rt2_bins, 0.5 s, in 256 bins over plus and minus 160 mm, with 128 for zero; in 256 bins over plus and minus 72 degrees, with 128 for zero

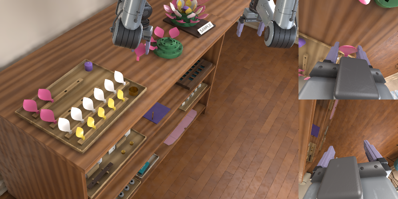R 273 -297 176, 0 0 -100, 0 -100 0, 94. L 246 232 118, -1 0 -100, -35 -94 0, 56. Base. Camera -1084 437 1071, 71 -14 -69, -14 -99 6

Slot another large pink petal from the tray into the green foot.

0 128 128 128 128 128 128 0 190 38 126 127 125 89 127 128 128 128
